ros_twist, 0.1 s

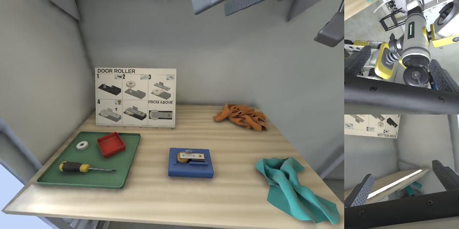R 403 -139 490, 69 63 -35, -67 74 0, 110. L 244 257 378, -38 -88 -29, -63 2 77, 110. Base. Head -9 34. Camera 127 -14 471, 81 -13 -57, -16 -99 0

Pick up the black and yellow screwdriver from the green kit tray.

right_twist: {linear: {x: 0.000, y: 0.000, z: 0.000}, angular: {x: 0.00, y: 0.00, z: 0.00}}
right_gripper: {position: 0.110}
left_twist: {linear: {x: 0.080, y: 0.026, z: -0.127}, angular: {x: 0.47, y: 0.35, z: 0.47}}
left_gripper: {position: 0.110}
cmd_vel: {linear: {x: 0.000, y: 0.000}, angular: {z: 0.00}}
head: {pan: 0.00, tilt: 0.00}
